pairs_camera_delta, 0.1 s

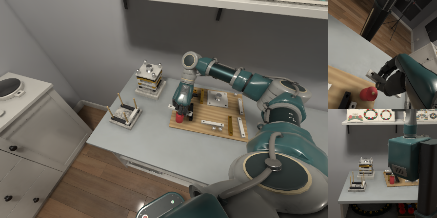R 97 7 647, 2 59 81, -35 76 -55, 13, tips 15 32 125, 21 60 126, 3 60 126, -10 40 66, -21 39 60. Base. Head -26 54. Camera 674, 0 -59 -81

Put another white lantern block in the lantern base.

position x=-55 y=-15 z=-6 rotation rx=+0.1 ry=+4.3 rz=+6.4 grip=-13 thumb thumb_x=+2 thumb_y=+17 thumb_z=-5 index index_x=+0 index_y=-9 index_z=-3 middle middle_x=+0 middle_y=-6 middle_z=-2 ring ring_x=+0 ring_y=+0 ring_z=+0 little little_x=+0 little_y=+0 little_z=+0 | base forward=+0 left=+0 turn_left=+0.0
